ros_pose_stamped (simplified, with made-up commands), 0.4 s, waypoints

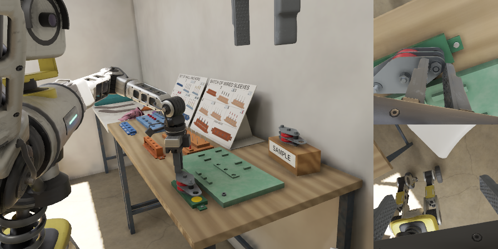R 398 -243 1310, 0 0 -100, 0 -100 0, 110. L 347 304 909, -1 1 -100, 37 93 0, 20. Base. Camera 246 -583 1308, 15 95 -27, 98 -18 -9
right_pose: {position: {x: 0.3980, y: -0.2430, z: 1.3095}, orientation: {x: 1.000, y: -0.001, z: 0.001, w: 0.000}}
right_gripper: {position: 0.1100}
left_pose: {position: {x: 0.3465, y: 0.3044, z: 0.9093}, orientation: {x: -0.189, y: -0.982, z: -0.003, w: 0.004}}
left_gripper: {position: 0.0201}
base: {forward: 0.0000, left: 0.0000, turn_left: 0.000}

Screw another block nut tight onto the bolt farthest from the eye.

right_pose: {position: {x: 0.3982, y: -0.2430, z: 1.3097}, orientation: {x: 1.000, y: -0.001, z: 0.000, w: 0.000}}
left_pose: {position: {x: 0.3474, y: 0.3048, z: 0.9093}, orientation: {x: 0.284, y: -0.959, z: -0.004, w: -0.001}}
